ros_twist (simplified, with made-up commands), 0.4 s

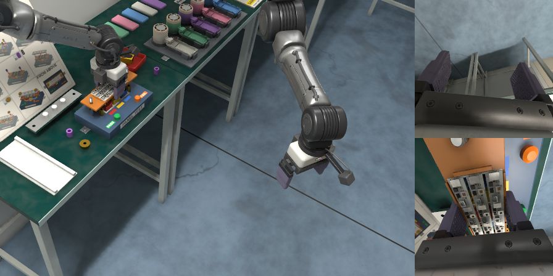R -54 -160 83, 0 0 -100, 86 51 0, 58. L 512 105 212, 0 0 -100, 0 -100 0, 94. Base. Camera 906 -474 1022, -53 39 -75, 48 87 12

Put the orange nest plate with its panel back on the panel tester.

right_twist: {linear: {x: -0.001, y: 0.000, z: -0.025}, angular: {x: 0.00, y: 0.00, z: 0.00}}
right_gripper: {position: 0.047}
left_twist: {linear: {x: 0.000, y: 0.000, z: 0.000}, angular: {x: 0.00, y: 0.00, z: 0.00}}
left_gripper: {position: 0.094}
cmd_vel: {linear: {x: 0.000, y: 0.000}, angular: {z: 0.000}}
